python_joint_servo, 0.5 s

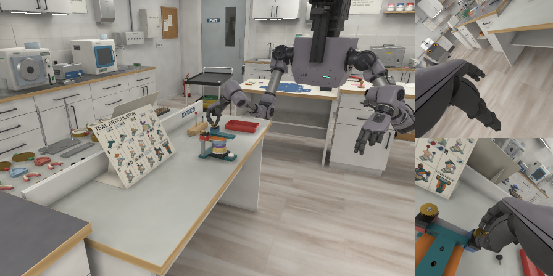R joints 26 -1 94 -42 -111 69, 500 -373 167, 1 -1 -100, 5 -100 1, 17, tips 15 31 124, 22 63 124, 5 62 125, -12 41 60, -27 39 55. L joints 7 40 129 40 -89 16, 470 360 214, 0 0 -100, -98 17 0, 96, tips 15 10 124, 26 -103 125, 5 -104 125, -11 -40 66, -27 -37 59. Torso joints 733. Base. Camera 1635 516 650, -72 -59 -37, -64 77 0
right.servo_j([0.446, -0.009, 1.643, -0.727, -1.941, 1.207])
right.gripper.move(0.017)
right.move_thumb(0.015, 0.031, 0.124)
right.move_index(0.022, 0.063, 0.124)
right.move_middle(0.005, 0.062, 0.125)
right.move_ring(-0.012, 0.041, 0.060)
right.move_little(-0.027, 0.039, 0.055)
left.servo_j([0.122, 0.706, 2.244, 0.696, -1.551, 0.277])
left.gripper.move(0.096)
left.move_thumb(0.015, 0.010, 0.124)
left.move_index(0.026, -0.103, 0.125)
left.move_middle(0.005, -0.104, 0.125)
left.move_ring(-0.011, -0.040, 0.066)
left.move_little(-0.027, -0.037, 0.059)
torso.move(0.733)
base.move(0.000, 0.000, 0.000)

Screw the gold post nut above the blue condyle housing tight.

right.servo_j([0.338, 0.050, 1.869, -0.511, -1.787, 0.788])
right.gripper.move(0.022)
right.move_thumb(0.015, 0.028, 0.124)
right.move_index(0.022, 0.065, 0.125)
right.move_middle(0.005, 0.066, 0.125)
right.move_ring(-0.012, 0.040, 0.063)
right.move_little(-0.027, 0.038, 0.058)
left.servo_j([0.123, 0.704, 2.244, 0.695, -1.552, 0.276])
left.move_middle(0.005, -0.105, 0.125)
left.move_little(-0.027, -0.038, 0.059)
